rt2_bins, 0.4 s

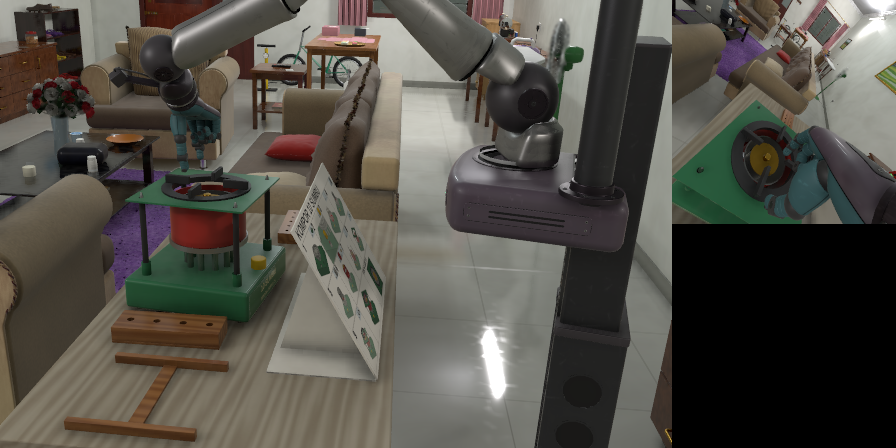R 657 27 310, -3 -5 -100, 12 -99 4, 41, tips 15 8 124, 15 85 126, 6 44 74, -10 41 66, -21 39 59. Base. Camera -3 1185 666, 28 -89 -35, -95 -31 3

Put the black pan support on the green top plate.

0 128 128 151 128 128 128 145 128 128 128 128 128 128 128 128 128 128 128 128 128 128 128 128 128 128
